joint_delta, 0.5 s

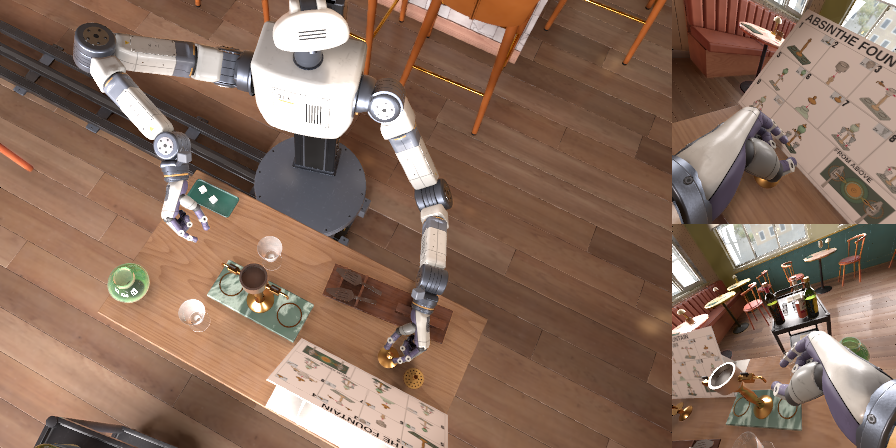R joints -37 119 45 129 51 -38 139, 547 -163 1023, 38 73 -57, 89 -46 0, 14, tips 15 27 124, 16 67 126, 6 43 74, -10 41 66, -22 39 59. L joints 27 36 0 88 44 -52 64, 701 387 842, 58 -63 -52, -72 -69 4, 13, tips 15 -27 124, 15 -67 126, 6 -43 75, -10 -40 67, -22 -39 60. Torso joints 545. Base. Camera 987 220 2407, -36 -4 -93, -21 98 5

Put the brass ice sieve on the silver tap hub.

R500500500500500500500501t500500500i500500500m500500500r500500500l501500499 L494459530450272519622499t500499500i500500500m500500500r500500500l500500500
